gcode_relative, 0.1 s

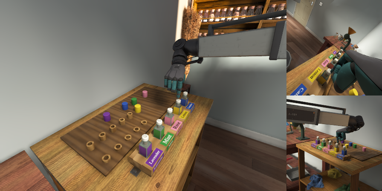R 636 -68 107, -9 20 -98, -11 97 21, 0, tips 22 45 80, 18 50 119, 6 37 87, -9 31 78, -20 32 71. Camera 498 428 367, 47 -75 -46, -85 -52 -2

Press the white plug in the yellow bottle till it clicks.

G91 G1 X-1.4 Y-17.3 Z4.2
